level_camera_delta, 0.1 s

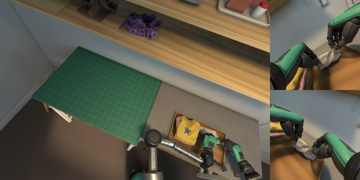R 720 913 116, -22 80 55, 3 -56 83, 0, tips 16 43 123, 21 57 125, 4 58 125, -12 50 121, -28 54 109. L 632 914 153, 36 82 44, -40 56 -72, 0, tips 15 -38 125, 18 -53 126, 5 -50 126, -13 -47 122, -28 -49 110. Base. Camera 1007, 10 87 48, 99 -12 0

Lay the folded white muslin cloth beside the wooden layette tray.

R496509491502500500500t501507498i500494498m500496499r500500500l500500500 L497509492503499500501t504471487i502519492m500508496
